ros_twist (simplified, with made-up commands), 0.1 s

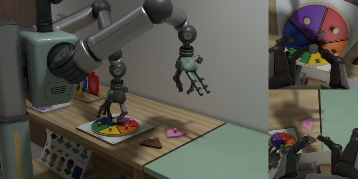R 562 -250 218, 0 1 -100, 21 -98 -1, 24, tips 0 -21 144, 23 103 129, 0 20 147, -23 103 129. L 345 -24 54, -4 7 -100, 46 -89 -8, 21, tips 0 21 144, 23 -78 145, 0 -18 146, -23 -79 145. Base. Camera -364 -1404 664, 48 82 -29, 86 -51 0

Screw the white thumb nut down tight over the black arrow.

right_twist: {linear: {x: 0.000, y: 0.000, z: 0.000}, angular: {x: 0.00, y: 0.00, z: 0.00}}
right_gripper: {position: 0.024}
right_thumb: {thumb_x: 0.000, thumb_y: 0.000, thumb_z: 0.000}
right_index: {index_x: 0.000, index_y: 0.000, index_z: 0.000}
right_middle: {middle_x: 0.000, middle_y: 0.000, middle_z: 0.000}
right_ring: {ring_x: 0.000, ring_y: 0.000, ring_z: 0.000}
left_twist: {linear: {x: -0.008, y: 0.003, z: 0.009}, angular: {x: -0.04, y: 0.08, z: -2.01}}
left_gripper: {position: 0.006}
left_thumb: {thumb_x: 0.000, thumb_y: 0.000, thumb_z: 0.000}
left_index: {index_x: 0.000, index_y: 0.000, index_z: 0.000}
left_middle: {middle_x: 0.000, middle_y: 0.000, middle_z: 0.000}
left_ring: {ring_x: 0.000, ring_y: 0.000, ring_z: 0.000}
cmd_vel: {linear: {x: 0.000, y: 0.000}, angular: {z: 0.00}}
